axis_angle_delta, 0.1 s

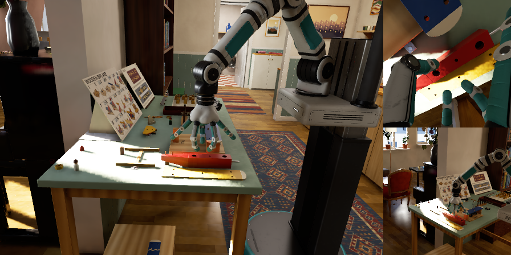R 534 272 87, 0 0 -100, -1 100 0, 54, tips 0 -35 147, 113 -37 129, 20 28 147, -20 28 146, -108 -36 133. Base. Camera 591 1127 455, -2 -94 -34, -100 0 4

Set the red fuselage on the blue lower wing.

position: 0.0 0.0 -0.3; rotation: -0.74 -0.67 -0.05 0.2; gripper: 5.4; thumb: 0.0 0.0 0.0; index: 0.0 0.0 0.0; middle: 0.0 0.0 0.0; ring: -0.1 0.0 0.0; little: -0.4 -0.1 -0.4
base: 0.0 0.0 0.0
